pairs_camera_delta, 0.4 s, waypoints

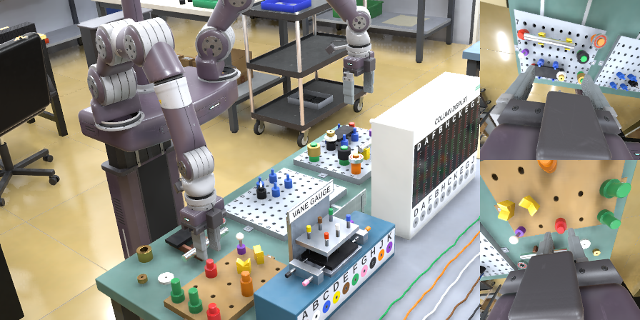R -73 204 1383, 9 89 46, -67 40 -63, 32. L 353 -195 1792, 9 89 46, -67 39 -63, 94. Base. Camera 892, -10 -89 -46

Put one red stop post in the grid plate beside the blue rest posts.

R: position x=+2 y=+31 z=+13 rotation rx=+0.1 ry=+0.3 rz=+0.2 | L: position x=+0 y=+0 z=+0 | base forward=+0 left=+0 turn_left=+0.0
